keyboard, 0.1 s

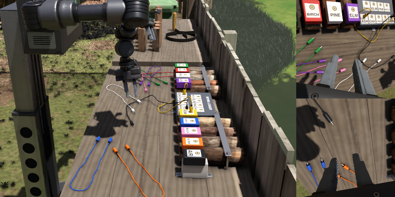R -75 670 1506, 14 97 -18, 98 -16 -8, 27. L 23 557 2039, 31 85 -43, -38 -31 -87, 27. Base. Camera 1701, 0 42 91, 100 0 0

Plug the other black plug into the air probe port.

R> a3 f13 w21 k2 q4 j2
